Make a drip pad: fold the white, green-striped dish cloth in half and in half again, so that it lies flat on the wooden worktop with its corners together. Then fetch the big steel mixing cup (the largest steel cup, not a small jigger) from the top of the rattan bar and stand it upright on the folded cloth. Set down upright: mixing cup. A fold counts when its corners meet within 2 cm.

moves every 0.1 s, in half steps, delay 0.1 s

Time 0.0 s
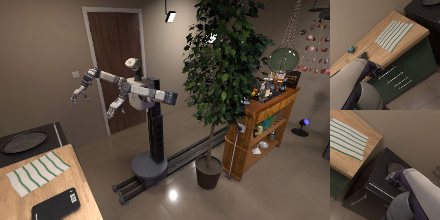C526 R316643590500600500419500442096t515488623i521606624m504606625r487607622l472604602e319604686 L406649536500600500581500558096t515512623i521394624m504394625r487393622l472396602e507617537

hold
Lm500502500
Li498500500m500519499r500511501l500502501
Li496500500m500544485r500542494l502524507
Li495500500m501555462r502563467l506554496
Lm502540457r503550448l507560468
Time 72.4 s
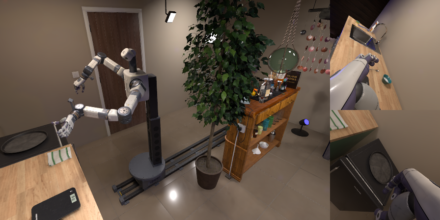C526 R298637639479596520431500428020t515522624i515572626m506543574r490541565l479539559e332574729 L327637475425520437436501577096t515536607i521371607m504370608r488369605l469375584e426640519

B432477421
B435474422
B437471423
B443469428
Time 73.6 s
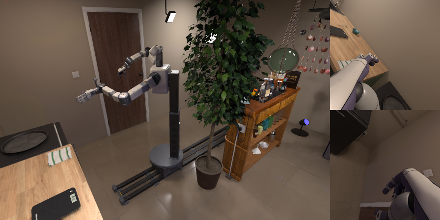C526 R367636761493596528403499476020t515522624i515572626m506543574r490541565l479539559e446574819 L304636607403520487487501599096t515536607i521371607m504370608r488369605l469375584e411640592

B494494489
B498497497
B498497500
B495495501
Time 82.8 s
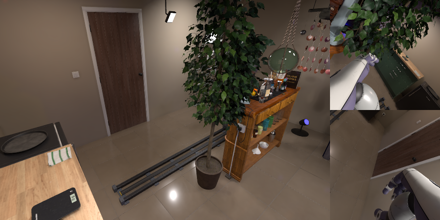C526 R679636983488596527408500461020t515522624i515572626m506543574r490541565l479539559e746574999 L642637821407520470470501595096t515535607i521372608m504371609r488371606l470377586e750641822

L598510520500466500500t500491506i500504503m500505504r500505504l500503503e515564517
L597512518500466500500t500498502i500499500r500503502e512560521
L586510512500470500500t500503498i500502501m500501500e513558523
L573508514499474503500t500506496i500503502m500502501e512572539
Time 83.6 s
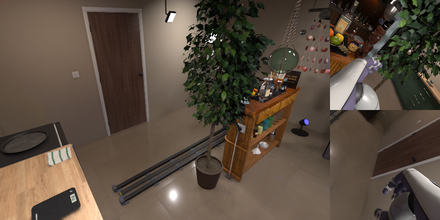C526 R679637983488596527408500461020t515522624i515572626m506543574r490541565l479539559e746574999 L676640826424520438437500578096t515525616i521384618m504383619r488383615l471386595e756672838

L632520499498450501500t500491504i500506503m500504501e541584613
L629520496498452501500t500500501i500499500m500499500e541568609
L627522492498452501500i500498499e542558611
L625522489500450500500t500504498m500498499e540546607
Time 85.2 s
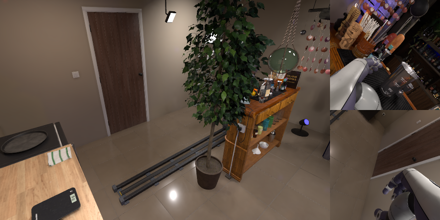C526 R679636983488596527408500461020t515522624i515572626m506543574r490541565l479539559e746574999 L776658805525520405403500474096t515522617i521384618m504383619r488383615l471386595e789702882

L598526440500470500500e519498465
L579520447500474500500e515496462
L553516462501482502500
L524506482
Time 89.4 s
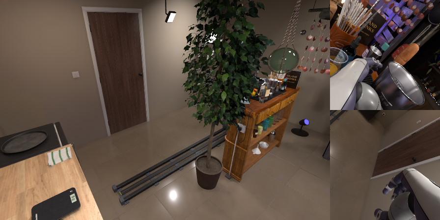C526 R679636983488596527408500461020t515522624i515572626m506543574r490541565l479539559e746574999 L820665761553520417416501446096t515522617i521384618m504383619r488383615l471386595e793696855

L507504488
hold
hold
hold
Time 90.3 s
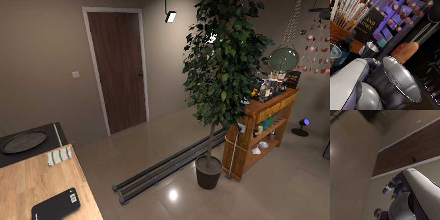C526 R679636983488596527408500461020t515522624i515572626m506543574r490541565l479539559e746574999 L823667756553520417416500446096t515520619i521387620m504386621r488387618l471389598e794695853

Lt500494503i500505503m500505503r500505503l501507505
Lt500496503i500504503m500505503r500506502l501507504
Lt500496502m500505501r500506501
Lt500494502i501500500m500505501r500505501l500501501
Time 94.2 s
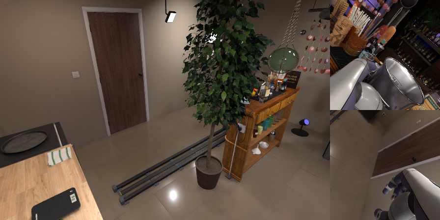C526 R679636983488596527408500461020t515522624i515572626m506543574r490541565l479539559e746574999 L769656808504520402400500496088t514506624i520400626m504405625r487406622l473408608e791702888

L381500530500540500500e485498478
L381500526500540500500e476496487
L382500521500538500500e468496498
L379500520500538500500e461494497
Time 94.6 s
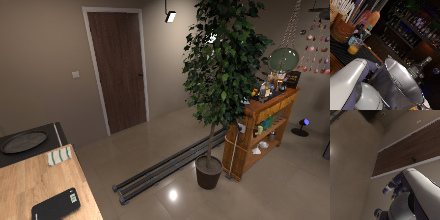C526 R679636983488596527408500461020t515522624i515572626m506543574r490541565l479539559e746574999 L749656813483520403401501517089t514506624i521398626m504406625r487406622l473408608e788702886

L379500516500536500500e457494494
L379500511500534500500e455492490
L378498505500534500500e456488468
L380500500500534500500e462484443
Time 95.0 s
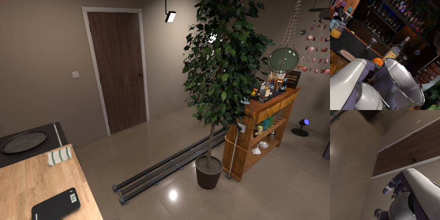C526 R679636983488596527408500461020t515522624i515572626m506543574r490541565l479539559e746574999 L724656817461520410408500540089t514507624i521398626m504406625r487406622l473408608e779701885

L379500493500534500500e463480422
L379500489500534500500t502471502m500512500e460478435
L380500484500532500500e454476455
L379500483500532500500e453476471
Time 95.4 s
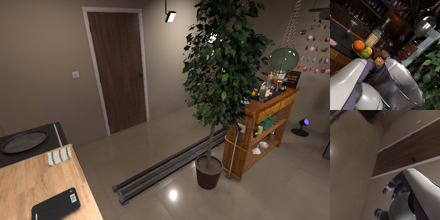C526 R679636983488596527408500461020t515522624i515572626m506543574r490541565l479539559e746574999 L700656818442520421419501559089t514507624i521398626m504406625r487406622l473408608e771697873

L379500478500532500500e450474479
L383500474500530500500e449474487
L391500472500528500500
L402500471500526500500
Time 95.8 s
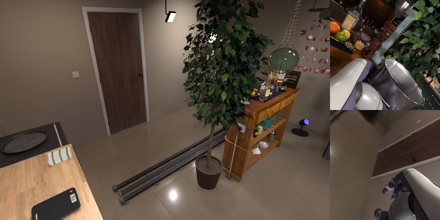C526 R679636983488596527408500461020t515522624i515572626m506543574r490541565l479539559e746574999 L673656814425520436435501576089t514507624i520399626m504406626r487407622l473408608e761692869

L424498474500522500500
L446498479502516499500
L472498489
hold
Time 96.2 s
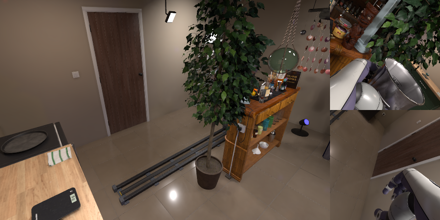C526 R679636983488596527408500461020t515522624i515572626m506543574r490541565l479539559e746574999 L657656810417520448447501585089t514507624i520399626m504406626r487407622l473407608e755687866

hold
hold
L500500500
hold
B505503498
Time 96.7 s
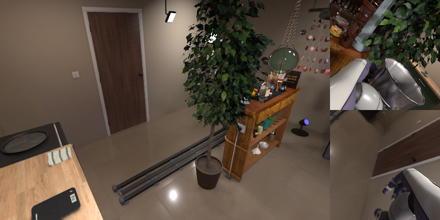C526 R679636983488596527408500461020t515522624i515572626m506543574r490541565l479539559e746574999 L655656809417520449448501585089t514507624i520399626m504406626r487407622l473407608e754687865

B512509496
B520516492
B528522489
B536528487
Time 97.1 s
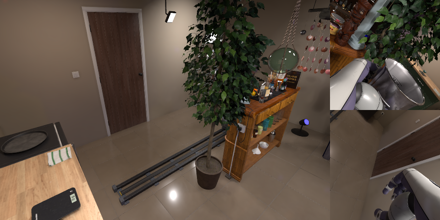C526 R676636982488596527407499462020t515522624i515572626m506543574r490541565l479539559e743574999 L650655809416520450449501586089t514507624i520399626m504406626r487407622l472407608e748687863

B542534485
B546539482
B549542480
B552544480
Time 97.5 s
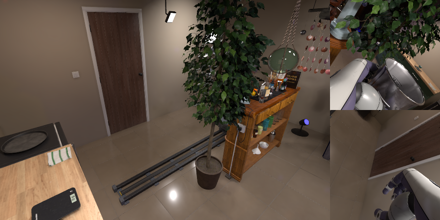C526 R657636973490596528406500467020t515522624i515572626m506543574r490541565l479539559e730574999 L623656801413520454453501588089t514507624i520399626m504406626r487407622l472407608e728687853

B552546479
B550548479
B548547480
B545544482
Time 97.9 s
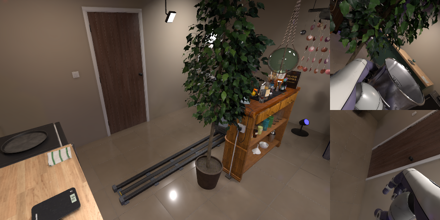C526 R637637963492596528404500473020t515522624i515572626m506543574r490541565l479539559e714574999 L591656794411520460459501591089t514507624i520399626m504406626r487407622l472407608e700687839

B540540483
B534535485
B527529488
B521523491
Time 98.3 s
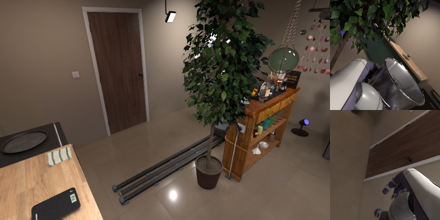C526 R620637955493596529403500478020t515522624i515572626m506543574r490541565l479539559e700574999 L567657788409521464463501593089t514507624i520399626m504406626r487407622l472407608e676687828

B514516494
B507508497
B503502499
B502502500
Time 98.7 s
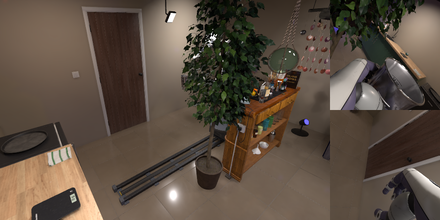C526 R615636952494596529402500479020t515522624i515572626m506543574r490541565l479539559e695574999 L559657786408521465465500594089t514507624i520399626m504406626r487407622l472407608e667687823

B505506500
B509510500
B512514500
B514517500
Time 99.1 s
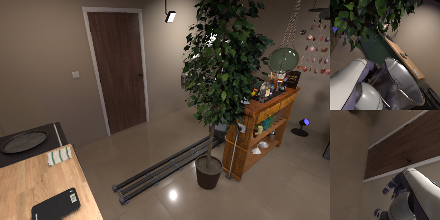C526 R614636951493596528402499479020t515522624i515572626m506543574r490541565l479539559e692574999 L558656785408520465465501594089t514507624i520399626m504406626r487407622l472407608e665687822

B517520500
Lt502472502i499513502 B520522500
B523525500
B524528500
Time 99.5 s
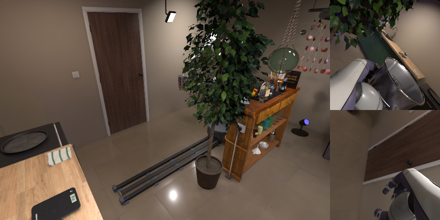C526 R604636944493596529402500479020t515522624i515572626m506543574r490541565l479539559e684574999 L548656777408520465465501594088t515507624i520401626m504406626r487407622l472407608e657687815

B527531500
B530533500
Lt499473502i500509502r501505501 B531536500
B533539500
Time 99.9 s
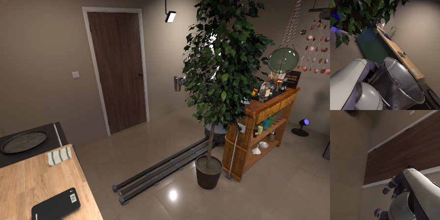C526 R590636932494596529402500479020t515522624i515572626m506543574r490541565l479539559e670574990 L534656766408520465465501594087t516506624i519402626m504406626r487407622l472407608e643687805

B536541499
B538542499
B540545500
B541547500
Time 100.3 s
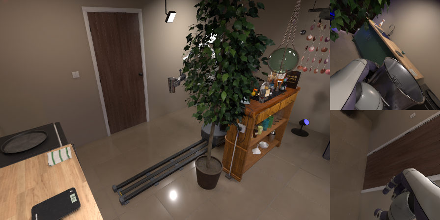C526 R571636919494596529402500479020t515522624i515572626m506543574r490541565l479539559e652574976 L515656753408520466465501594088t515506624i519401626m504406626r487406622l472407608e625687791

B543550500
Lt498473502i501510502 B544551500
B547553500
B548554500
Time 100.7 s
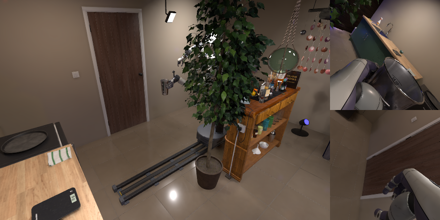C526 R549636901494596529402500479020t515522624i515572626m506543574r490541565l479539559e631574959 L493656735408520465465501594088t514506624i520401626m504406626r487406622l472407608e603687774

B548555500
B549556500
B549556500
B550558500
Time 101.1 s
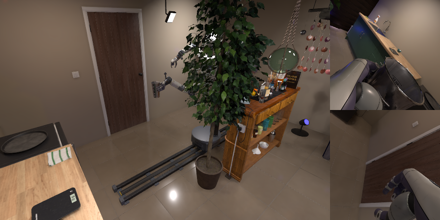C526 R524636883494596529402500479020t515522624i515572626m506543574r490541565l479539559e606574940 L468656717408520466465501594088t514506624i520401626m504406626r487406622l472407608e578687756

B551558500
B551558500
B551559500
B552559500
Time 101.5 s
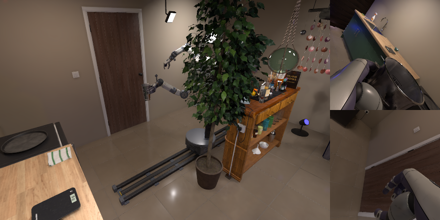C526 R498636863494596529402500479020t515522624i515572626m506543574r490541565l479539559e580574920 L442656697408520466465501594088t514506624i520401626m504406626r487406622l472407608e553687736

B551558500
B551558500
B551557499
Lt501473502 B549557499
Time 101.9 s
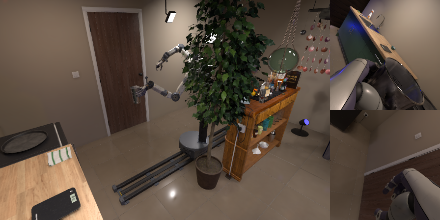C526 R471636843494596529402500479020t515522624i515572626m506543574r490541565l479539559e553574900 L415656677408520466465501594088t514506624i520401626m504406626r487406622l472407608e526687716

B548556500
B548555500
B547554500
B546553500
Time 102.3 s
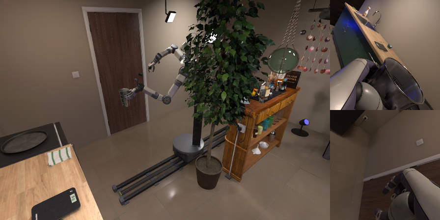C526 R450636826494596529402500479020t515522624i515572626m506543574r490541565l479539559e529574881 L393656660408520466465501594088t514506624i520401626m504406626r487406622l472407608e501687697

B545551500
B543549500
B542548500
B540546500
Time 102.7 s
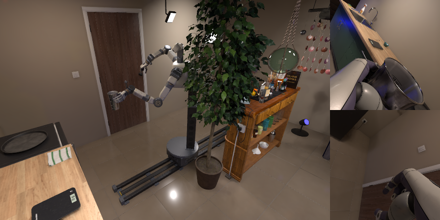C526 R424637806494596529402500480020t515522624i515572626m506543574r490541565l479539559e505574863 L367656640408520466465501594088t514506624i520401626m504406626r487406622l472407608e478687679

B538544500
B536541500
B534539500
B532536500
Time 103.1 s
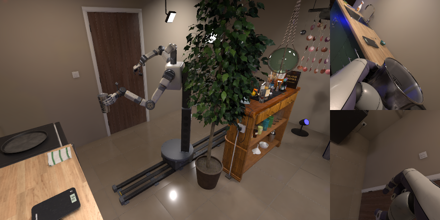C526 R407636793494596529402500480020t515522624i515572626m506543574r490541565l479539559e486574848 L350656627408520466465501594088t514506624i520401626m504406626r487406622l472407608e458687664

B530534500
B527531500
B525528500
B522526500
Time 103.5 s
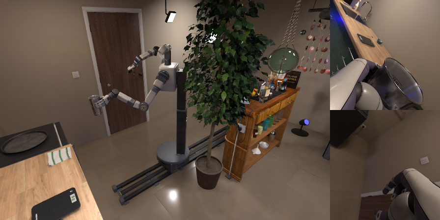C526 R391636781494596529402500480020t515522624i515572626m506543574r490541565l479539559e470574837 L335656616408520466465501594088t514506624i520401626m504406626r487406622l472407608e442687652

B519523500
B517519500
L503496501 B515516500
B512514500
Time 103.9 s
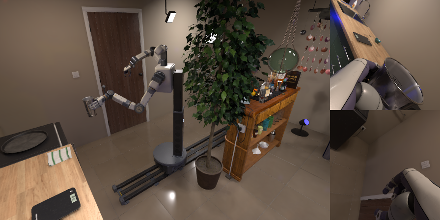C526 R380636773494596529402500480020t515522624i515572626m506543574r490541565l479539559e460574829 L323656607408520466465500594088t514506624i520401626m504406626r487406622l472407608e432687644

B509511500
B506507500
Lr499505501 B503504500
B503503501
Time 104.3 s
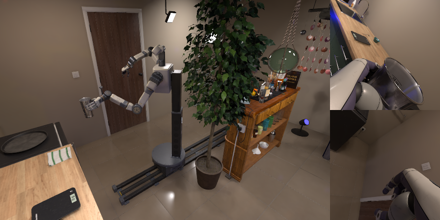C526 R376637769494596529402500480020t515522624i515572626m506543574r490541565l479539559e455574825 L319657603408521466465501594088t514506624i520401626m504406626r487406622l472407608e427687640

B507506504
B513515510
Lr500504500 B520525517
B529532523
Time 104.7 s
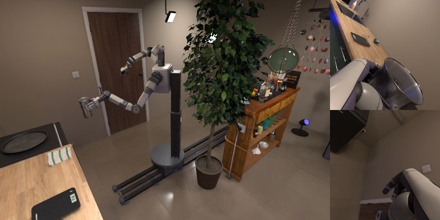C526 R373636767493596528402499478020t515522624i515572626m506543574r490541565l479539559e450574822 L319655600409520464464501593088t514506624i520401626m504406626r487406623l472407608e424687637

B536538527
B541543530
B545545533
B548546535
